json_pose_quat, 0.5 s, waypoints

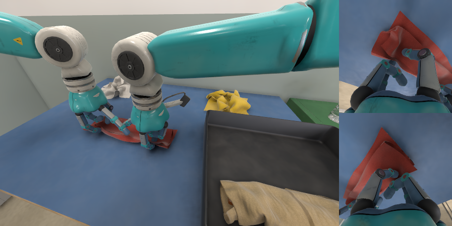R 389 106 15, 9 0 -100, -98 18 -8, 0, tips 0 -1 118, -18 0 79, 0 12 124, -102 0 103. L 402 275 23, 2 0 -100, 98 -18 2, 22, tips 0 28 122, -17 0 79, 0 -8 123, -98 0 106. Base. Head 11 35. Camera 163 18 277, 80 16 -58, 20 -98 0
{"right": {"position": [0.389, 0.106, 0.015], "rotation": [0.033, -0.638, 0.769, -0.027], "gripper": 0.000, "thumb": [0.000, -0.001, 0.118], "index": [-0.018, 0.000, 0.079], "middle": [0.000, 0.012, 0.124], "ring": [-0.102, 0.000, 0.103]}, "left": {"position": [0.402, 0.275, 0.023], "rotation": [0.005, 0.769, 0.639, 0.006], "gripper": 0.022, "thumb": [0.000, 0.028, 0.122], "index": [-0.017, 0.000, 0.079], "middle": [0.000, -0.008, 0.123], "ring": [-0.098, 0.000, 0.106]}, "base": [0.000, 0.000, 0.000], "head": [0.200, 0.618]}

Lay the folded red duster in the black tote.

{"right": {"position": [0.389, 0.106, 0.014], "thumb": [0.000, 0.001, 0.117], "middle": [0.000, 0.009, 0.124], "ring": [-0.101, 0.000, 0.103]}, "left": {"position": [0.403, 0.275, 0.016], "gripper": 0.024, "thumb": [0.000, 0.030, 0.123], "ring": [-0.098, 0.000, 0.107]}, "head": [0.199, 0.619]}
